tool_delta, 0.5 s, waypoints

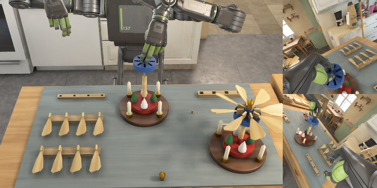R -302 699 1174, 1 100 0, 45 -1 -89, 32, tips 15 23 124, 24 70 125, 6 70 125, -10 40 66, -22 40 59. L 14 729 1039, -30 95 -7, 3 8 100, 7, tips 14 -36 125, 23 -56 125, 5 -59 126, -10 -43 56, -22 -42 50. Base. Camera 1008, 0 66 75, 100 0 0

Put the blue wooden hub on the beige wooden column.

R500500500500500500501t500500500i500501500m500500500r500500500l500500500 L497501511500500500493t499487496i499504499m500510495r500500500l500500500 B500500500
